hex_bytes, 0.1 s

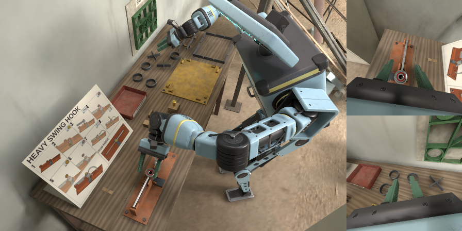R -73 833 1196, -81 58 -4, -5 0 100, 30. L -93 887 446, -26 71 -66, -93 1 38, 56. Base. Camera 1001, 1 77 64, 100 -1 0

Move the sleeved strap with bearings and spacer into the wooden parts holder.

800800800800800800BAB7FD7FD82A8008008007E1800800800
